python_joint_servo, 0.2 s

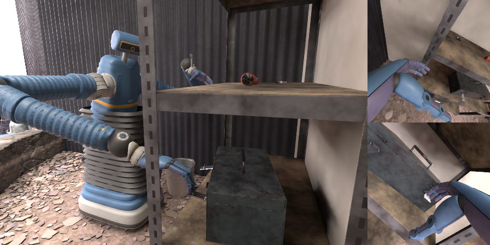R joints -43 95 40 108 23 -16 69, 751 -597 94, 42 4 -90, 90 10 43, 101, tips 15 -17 141, 23 100 142, 6 99 143, -10 100 137. L joints 77 46 -34 142 58 -92 133, 601 92 421, 28 -83 -48, -82 -46 32, 116, tips 15 27 139, 23 -111 142, 6 -111 142, -11 -111 137. Torso joints 122. Camera 1030 -1158 454, -39 90 -20, 92 40 -1
right.servo_j([-0.754, 1.652, 0.692, 1.881, 0.393, -0.282, 1.212])
right.gripper.move(0.101)
right.move_thumb(0.015, -0.017, 0.141)
right.move_index(0.023, 0.100, 0.142)
right.move_middle(0.006, 0.099, 0.143)
right.move_ring(-0.010, 0.100, 0.137)
left.servo_j([1.351, 0.804, -0.587, 2.474, 1.005, -1.601, 2.318])
left.gripper.move(0.116)
left.move_thumb(0.015, 0.027, 0.139)
left.move_index(0.023, -0.111, 0.142)
left.move_middle(0.006, -0.111, 0.142)
left.move_ring(-0.011, -0.111, 0.137)
torso.move(0.122)

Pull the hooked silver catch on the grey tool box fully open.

right.servo_j([-0.825, 1.653, 0.731, 1.876, 0.262, -0.271, 1.336])
right.move_thumb(0.015, -0.016, 0.141)
right.move_index(0.023, 0.099, 0.143)
right.move_middle(0.006, 0.098, 0.142)
right.move_ring(-0.011, 0.100, 0.137)
